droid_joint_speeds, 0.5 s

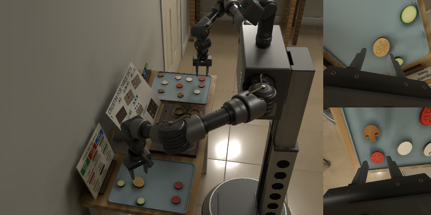R joints 93 76 -123 129 -65 -17 -132, 309 -448 47, 0 0 -100, 100 0 0, 47. L joints 91 39 -113 84 -68 3 84, 563 349 60, 0 0 -100, 78 62 0, 55. Torso joints 855. Base. Camera 275 1379 1346, 12 -75 -65, -99 -12 -5

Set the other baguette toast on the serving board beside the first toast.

[0.00, 0.00, 0.00, 0.00, 0.00, 0.00, 0.01, 0.57, -0.05, 0.01, 0.00, -0.10, 0.05, 0.00, -0.02, 0.50, 0.000, 0.000, 0.000, 0.000]
